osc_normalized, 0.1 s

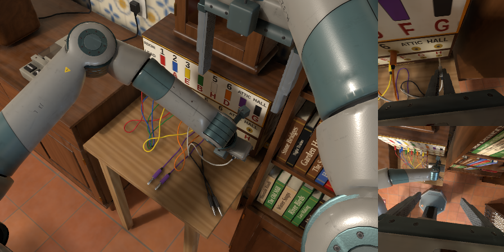R 530 -61 549, 0 0 -100, 6 -100 0, 128. L 714 -9 75, 46 -4 -89, 6 -100 7, 11. Base. Camera 183 -230 917, 48 37 -79, 64 -77 3

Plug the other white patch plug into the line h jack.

[0.000, 0.000, 0.000, 0.000, 0.000, 0.000, -1.00, 0.000, 0.000, 0.000, 0.000, 0.000, 0.000, 1.00, 0.000, 0.000, 0.000]
